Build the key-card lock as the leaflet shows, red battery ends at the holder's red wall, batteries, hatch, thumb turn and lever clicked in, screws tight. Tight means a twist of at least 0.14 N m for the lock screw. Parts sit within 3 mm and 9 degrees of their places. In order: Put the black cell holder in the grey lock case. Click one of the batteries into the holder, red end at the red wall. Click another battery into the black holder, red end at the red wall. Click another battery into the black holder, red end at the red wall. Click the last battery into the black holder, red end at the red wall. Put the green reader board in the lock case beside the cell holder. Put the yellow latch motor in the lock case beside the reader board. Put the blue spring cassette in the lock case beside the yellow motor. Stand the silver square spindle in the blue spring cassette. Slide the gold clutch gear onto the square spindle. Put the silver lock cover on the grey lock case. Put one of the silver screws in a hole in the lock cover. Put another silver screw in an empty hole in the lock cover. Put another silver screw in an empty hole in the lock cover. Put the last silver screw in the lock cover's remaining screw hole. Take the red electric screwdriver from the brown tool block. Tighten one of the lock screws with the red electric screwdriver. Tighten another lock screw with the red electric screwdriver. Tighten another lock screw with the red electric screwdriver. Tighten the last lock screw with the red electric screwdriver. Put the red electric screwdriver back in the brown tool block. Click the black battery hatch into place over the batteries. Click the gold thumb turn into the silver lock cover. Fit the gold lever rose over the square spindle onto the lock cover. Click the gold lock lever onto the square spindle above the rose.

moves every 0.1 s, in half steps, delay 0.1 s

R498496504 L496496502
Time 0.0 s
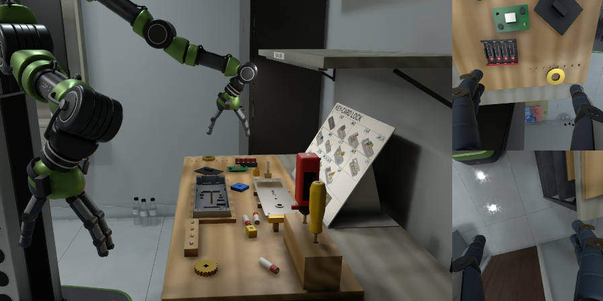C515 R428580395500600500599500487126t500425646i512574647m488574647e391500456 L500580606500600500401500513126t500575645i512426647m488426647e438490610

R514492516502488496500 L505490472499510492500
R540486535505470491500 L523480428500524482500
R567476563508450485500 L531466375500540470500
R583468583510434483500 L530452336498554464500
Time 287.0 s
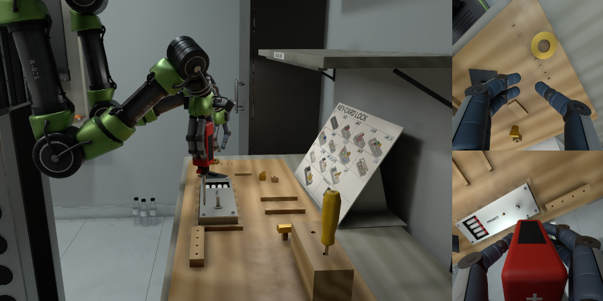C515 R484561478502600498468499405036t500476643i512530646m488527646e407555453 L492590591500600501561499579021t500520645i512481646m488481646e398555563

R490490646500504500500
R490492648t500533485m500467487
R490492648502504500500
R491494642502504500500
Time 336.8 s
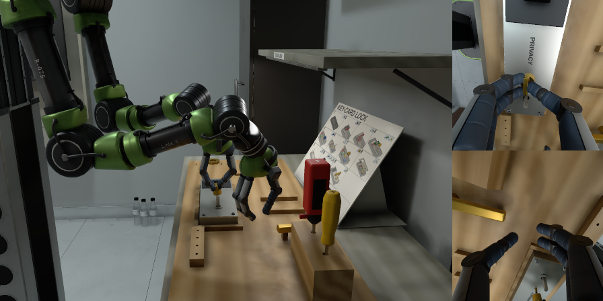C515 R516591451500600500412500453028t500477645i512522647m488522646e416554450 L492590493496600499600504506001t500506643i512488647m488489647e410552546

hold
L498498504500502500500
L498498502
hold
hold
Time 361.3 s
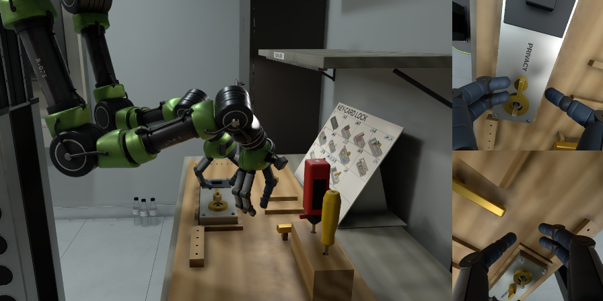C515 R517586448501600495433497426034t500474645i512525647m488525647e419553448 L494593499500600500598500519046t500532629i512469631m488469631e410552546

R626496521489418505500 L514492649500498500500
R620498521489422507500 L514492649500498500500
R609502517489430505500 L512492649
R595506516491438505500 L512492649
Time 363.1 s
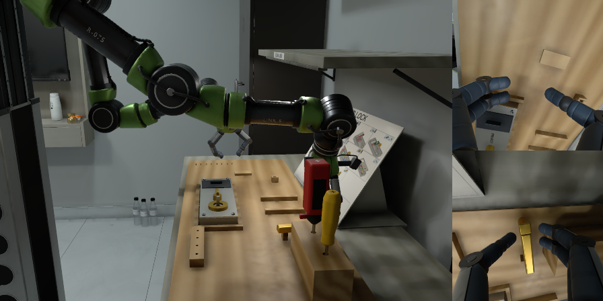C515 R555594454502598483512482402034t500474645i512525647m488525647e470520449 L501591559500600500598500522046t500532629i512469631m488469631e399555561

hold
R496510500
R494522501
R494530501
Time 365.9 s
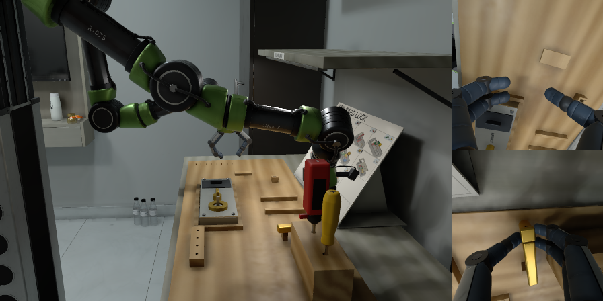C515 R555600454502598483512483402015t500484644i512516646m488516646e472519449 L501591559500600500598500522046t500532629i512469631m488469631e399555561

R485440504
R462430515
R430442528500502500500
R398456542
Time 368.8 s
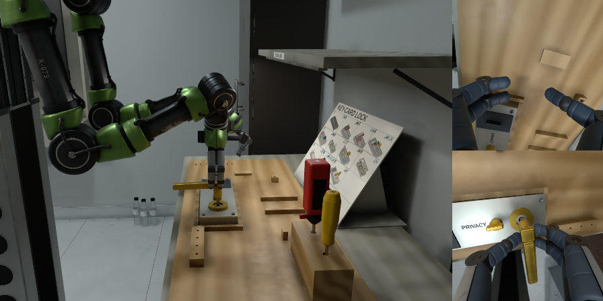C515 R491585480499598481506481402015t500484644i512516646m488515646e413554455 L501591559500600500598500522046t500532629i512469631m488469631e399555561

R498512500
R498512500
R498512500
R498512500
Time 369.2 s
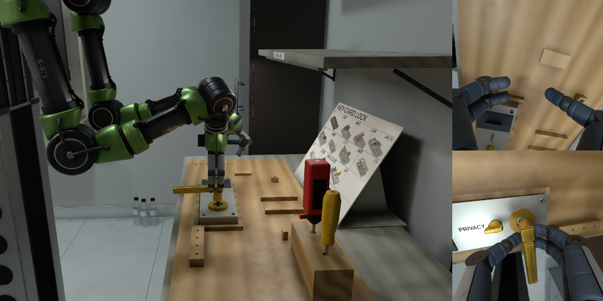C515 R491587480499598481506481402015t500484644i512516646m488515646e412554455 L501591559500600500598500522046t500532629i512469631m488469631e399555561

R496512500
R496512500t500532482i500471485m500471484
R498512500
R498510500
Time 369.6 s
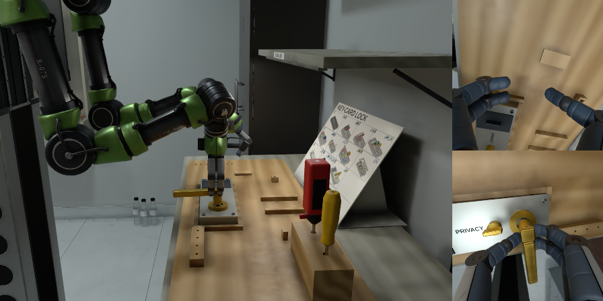C515 R491589480499598481506481402015t500484644i512516646m488515646e411554454 L501591559500600500598500522046t500532629i512469631m488469631e399555561

hold
hold
hold
R496502500
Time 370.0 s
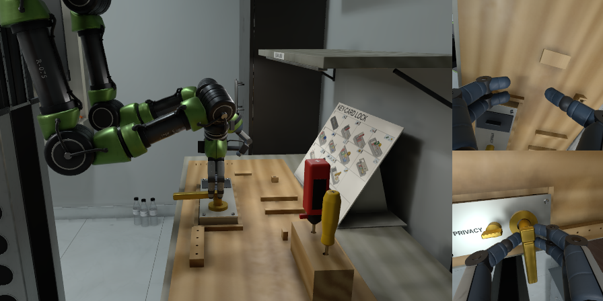C515 R491591480499598481506481402015t500484644i512516646m488515646e411555454 L501591559500600500598500522046t500532629i512469631m488469631e399555561

R494508497
R494514497
R492518497
R492520497
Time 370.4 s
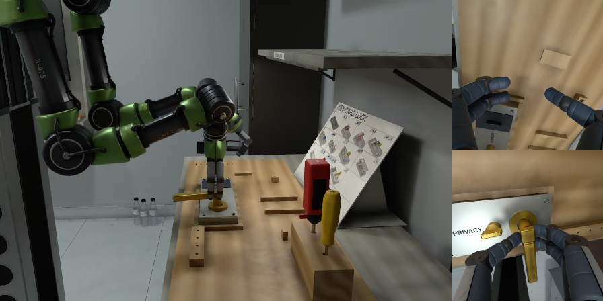C515 R490591480499598481506481402015t500484644i512516646m488515646e410555454 L501591559500600500598500522046t500532629i512469631m488469631e399555561

R493520495
R493520495t500533480i500472487m500473487
hold
hold
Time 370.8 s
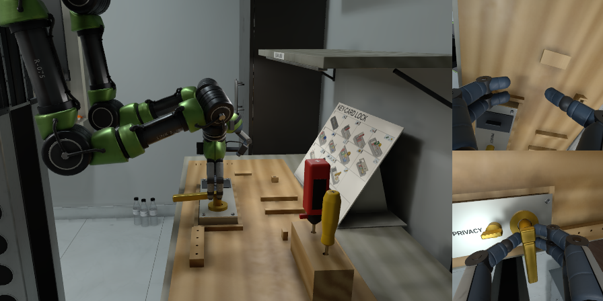C515 R490592480500598481506481402015t500485643i512517645m488516646e410555454 L501591559500600500598500522046t500532629i512469631m488469631e400555561

hold
hold
R496510498t500517493i500485495m500485495
R498500500t500499500i500499500m500499500
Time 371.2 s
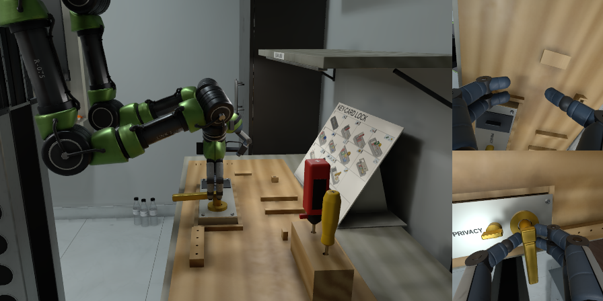C515 R490592480500598481506481402015t500485643i512517646m488516646e410555454 L501591559500600500598500522046t500532629i512469631m488469631e400555561

R498496500t500498500i500501500m500501500
R498492500t500497500i500502500m500502500
R498484500i500502500m500502500
R498474500
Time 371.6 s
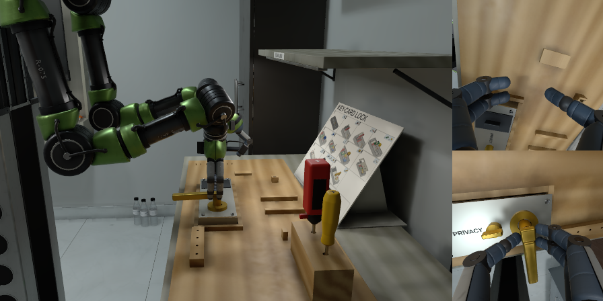C515 R490591480499598481506481402021t500482643i512520646m488519646e410555454 L501591559500600500598500522046t500532629i512469631m488469631e400555561

R498468500
R498468500
R498478500t500499501i500501500m500502500
Rt500497501
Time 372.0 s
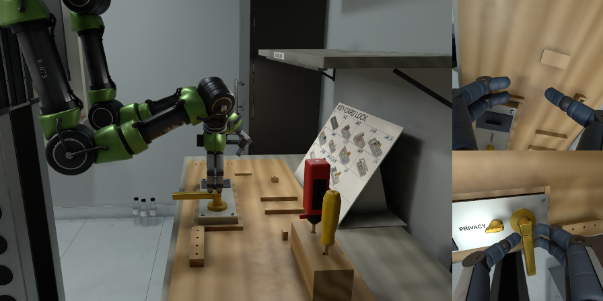C515 R490586480499598481506481402022t500481643i512521646m488520646e412554455 L501591559500600500598500522046t500532629i512469631m488469631e399555561

Rt500496502i500502500m500502500
Rm500502500
Rt500497501
R498496498t500495500i500504500m500505500
R495486487500500496500t500487500i500513500m500513500
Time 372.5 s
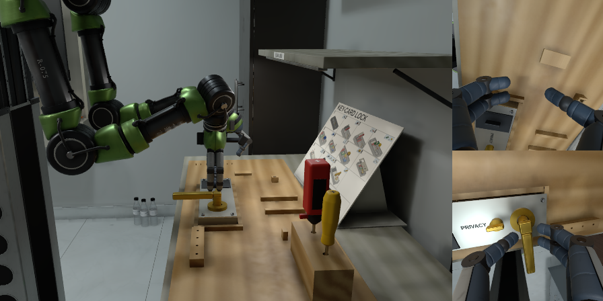C515 R490585480499598481506481402028t500477645i512522646m488522646e412554455 L501591559500600500598500522046t500532629i512469631m488469631e400555561

R493474473501500490500t500480500i500520500m500520500
R491464461502500484500
R489458454502500482500t500489500i500511500
R490454450502500482500
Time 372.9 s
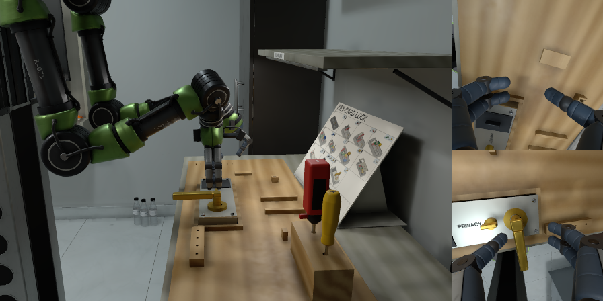C515 R490581476505598482505482402065t500459645i512540646m488540647e410555454 L501591559500600500598500522046t500532629i512469631m488469631e400555561

R488454450502500482500
R490456452502500482500
R491460457500500484500
R493464461500500486500
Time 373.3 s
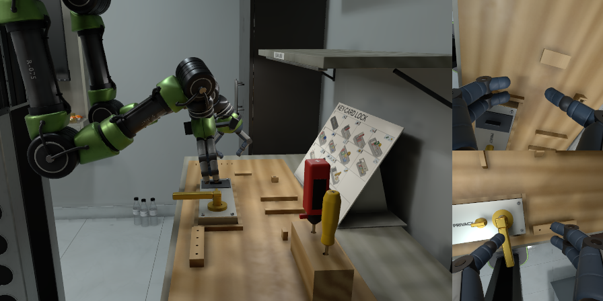C515 R488573467515597484503483401070t500456645i512543646m488543646e404555452 L501591559500600500598500522046t500532629i512469631m488469631e400555561

R492470467499500488500
R495480477501502492500
hold
R498496498500500498500
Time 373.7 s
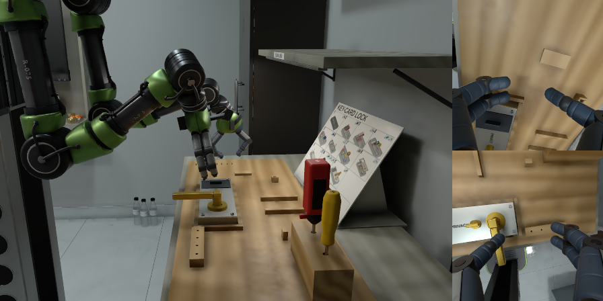C515 R488569462522596484502483401070t500456645i512543646m488543646e401556451 L501591559500600500598500522046t500532629i512469631m488469631e400555561

hold
hold
hold
hold
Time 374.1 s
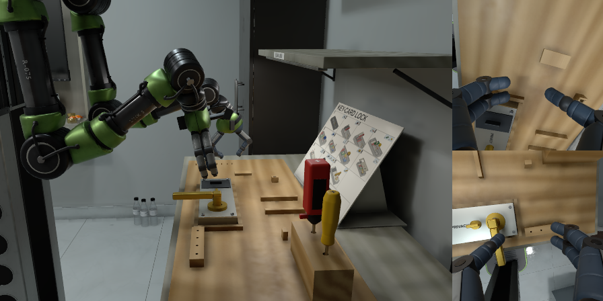C515 R488568462522596484502483401070t500456645i512543646m488543646e401556451 L501591559500600500598500522046t500532629i512469631m488469631e400555561

hold
hold
hold
hold
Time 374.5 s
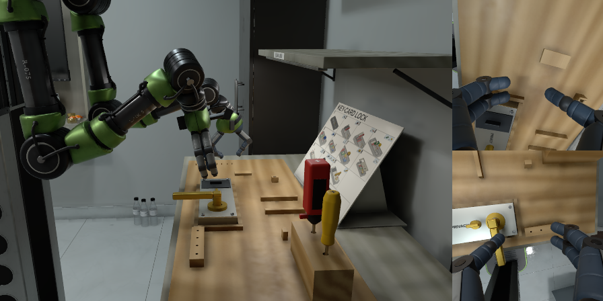C515 R488568462522596484502483401070t500456645i512543646m488543646e401556451 L501591559500600500598500522046t500532629i512469631m488469631e400555561

hold
hold
hold
hold
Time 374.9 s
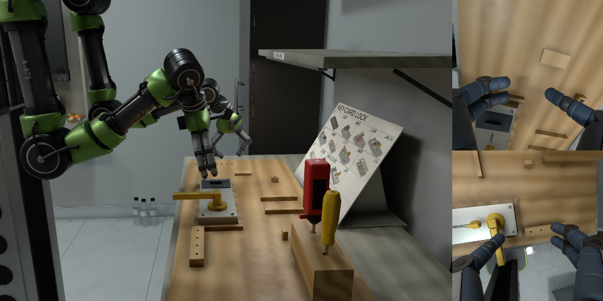C515 R488569462522596484502483401070t500456645i512543646m488543646e401556451 L501591559500600500598500522046t500532629i512469631m488469631e400555561

done
